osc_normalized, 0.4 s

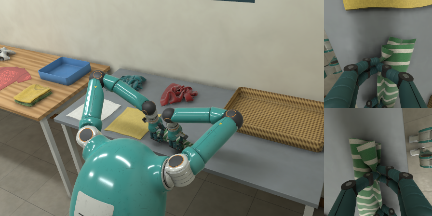R 411 -52 26, 21 -4 -98, -96 19 -22, 0, tips 0 -6 142, 12 5 144, -12 6 144. L 428 72 25, 22 -5 -97, 96 -18 22, 0, tips 0 4 143, 12 -5 144, -12 -6 145. Base. Camera -695 -716 1153, 69 46 -56, 50 -86 -10

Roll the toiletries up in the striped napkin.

[-0.003, 0.003, -0.003, 0.003, 0.012, 0.000, 1.00, 0.000, 0.000, 0.000, 0.000, 0.000, 0.000, 0.000, 0.000, 0.000, -0.001, -0.001, -0.005, 0.006, 0.009, 0.000, 1.00, 0.000, 0.000, 0.000, 0.000, 0.000, 0.000, 0.000, 0.000, 0.000, 0.000, 0.000, 0.000]
